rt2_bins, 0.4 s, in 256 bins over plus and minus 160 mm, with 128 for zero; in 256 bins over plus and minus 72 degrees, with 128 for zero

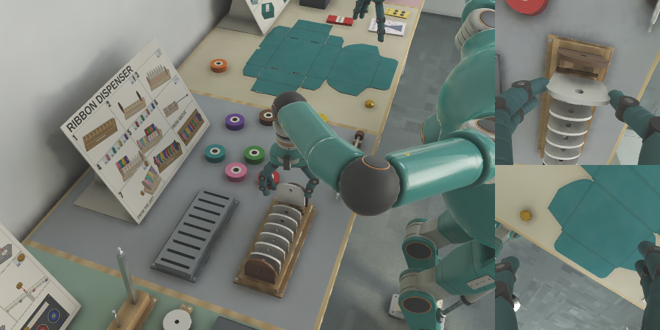R 380 -401 983, 0 0 -100, 57 -82 -1, 126, tips 0 -75 146, 12 74 147, -12 74 147. L 455 251 881, -5 0 -100, -100 -8 5, 71, tips 0 42 146, 12 -39 147, -12 -53 146. Base. Camera 284 1079 1750, 23 -69 -68, -95 -31 -1

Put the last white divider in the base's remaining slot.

0 128 128 128 128 128 128 0 128 128 128 128 128 128 128 128 128 128 128 120 128 129 128 142 128 128 128 128 128 128 128 128 128 128 128 128
